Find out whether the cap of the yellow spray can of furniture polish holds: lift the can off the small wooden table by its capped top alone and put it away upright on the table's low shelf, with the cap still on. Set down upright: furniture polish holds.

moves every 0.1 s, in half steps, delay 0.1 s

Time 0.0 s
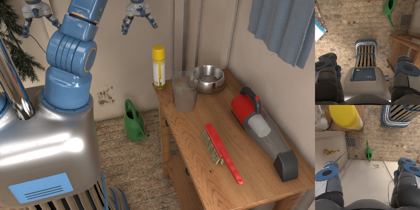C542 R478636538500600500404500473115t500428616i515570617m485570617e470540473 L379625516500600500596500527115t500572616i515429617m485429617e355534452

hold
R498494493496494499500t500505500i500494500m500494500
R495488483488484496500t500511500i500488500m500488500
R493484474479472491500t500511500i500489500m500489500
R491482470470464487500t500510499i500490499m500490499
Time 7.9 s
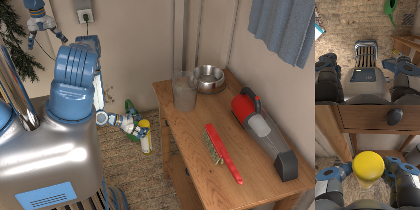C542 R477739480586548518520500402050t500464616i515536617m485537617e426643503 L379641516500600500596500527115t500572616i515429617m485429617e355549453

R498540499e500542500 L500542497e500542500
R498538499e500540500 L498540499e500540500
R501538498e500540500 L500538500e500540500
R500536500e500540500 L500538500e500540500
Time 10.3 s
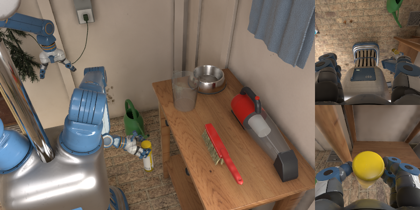C542 R479777480586548518520500402050t500464616i515536617m485536617e427681503 L379677516500600500596500527115t500572616i515429617m485429617e355587452

R568532477500506500500
R582538473500506500500
R589538473500506500500
R591538475502506501500
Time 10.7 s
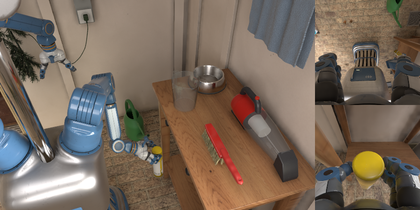C542 R496785475586548514516499401050t500464616i516536617m485536617e437690500 L379677516500600500596500527115t500572616i515429617m485429617e355587452

R591536477500506500500e566536478
R594532484500506500500e568530477
R596526491500506500500e566524478
R595520496500506500500
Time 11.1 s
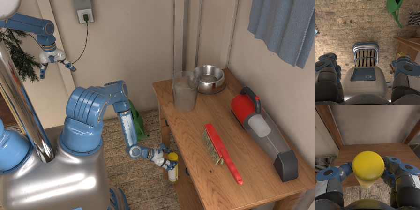C542 R517792471587548510512500401050t500464616i516536617m485536617e452697495 L379678516500600500596500527115t500572616i515429617m485429617e355587452

R584514503500506500500
R573510507500504500500
R556506506502504501500
R538504504
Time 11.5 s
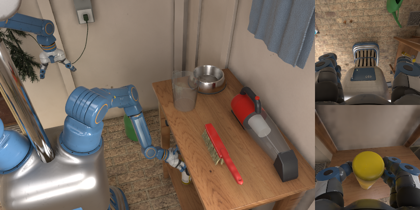C542 R534795472587548507508500400050t500464616i516536617m485537617e462699491 L379677516500600500596500527115t500572616i515429617m485429617e355587452

R518512504
R504522501
R500522500
R498516499
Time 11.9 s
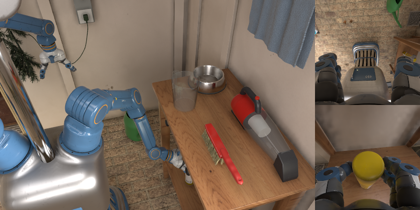C542 R536799472587549507507500400050t500464616i516536617m485537617e463702488 L379677516500600500596500527115t500572616i515429617m485429617e355587452

R498512499
R500508500
R500504500
hold
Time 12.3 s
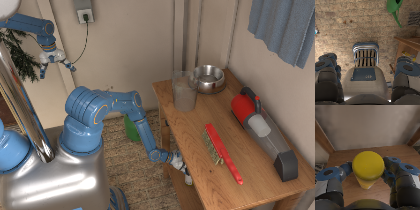C542 R536801472587548507507500400050t500464616i516536617m485537617e464704487 L379677516500600500596500527115t500572616i515429617m485429617e355587452

Ri499490498m500489498
hold
Rt500510497i499493498m500492498
Rt500503499i500497499m500497499
Rt500499500i500501500m500501500
R500500500t500499500i500501500m500501500
R500498500t500498500i500502500m500502500
R498498499t500498500i500502500m500502500
R497498500t500494500i500506500m500506500
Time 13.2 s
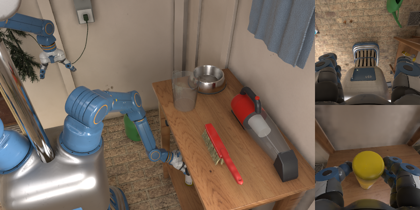C542 R536801472587549507507500400055t500461616i516538617m485539617e463704487 L379677516500600500596500527115t500572616i515429617m485429617e355587452

R497498500t500488500i499511500m500511500
R494498501t500484500i499514500m500514500
R481494498t500488500
R465488496
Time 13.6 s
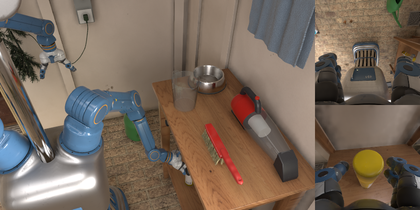C542 R534800472587549507507500400080t500447616i515550617m485551617e462703488 L379677516500600500596500527115t500572616i515429617m485429617e355587452

R440478496
R418470494t500499500i500502500e454472533
R409466493m499501500e450470532
R409468493e448474528
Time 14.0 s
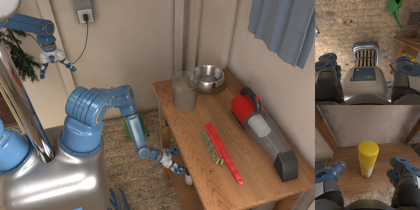C542 R518795471587549507508500400086t500445616i515553617m485554617e453698494 L379677516500600500596500527115t500572616i515429617m485429617e355587452

R420472496e453478521
R435476495
R462486496
hold
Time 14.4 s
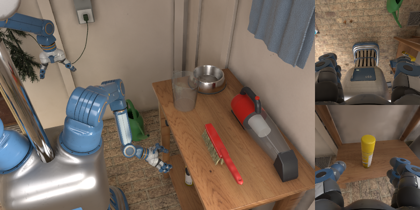C542 R504789470587549507508500400086t500445616i515553617m485554617e444694498 L379677516500600500596500527115t500572616i515429617m485429617e355587452

hold
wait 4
R500502500
hold
R500500500
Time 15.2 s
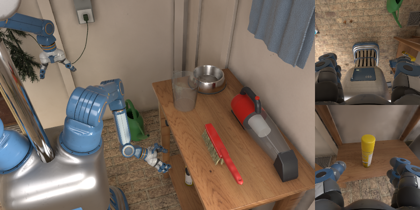C542 R504790470587549507508500400086t500445616i515553617m484554617e444694498 L379677516500600500596500527115t500572616i515429617m485429617e355587452

hold
hold
hold
hold
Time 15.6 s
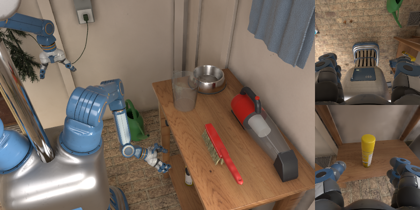C542 R504790470587549507507500400086t500445616i515553617m484554617e444694498 L379677516500600500596500527115t500572616i515429617m485429617e355587452

hold
hold
hold
hold
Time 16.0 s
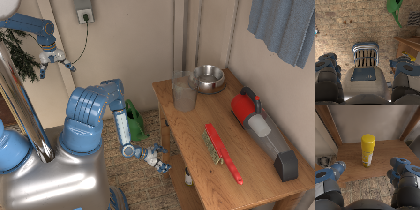C542 R504790470587549507507500400086t500445616i515553617m484554617e444694498 L379677516500600500596500527115t500572616i515429617m485429617e355587452

done
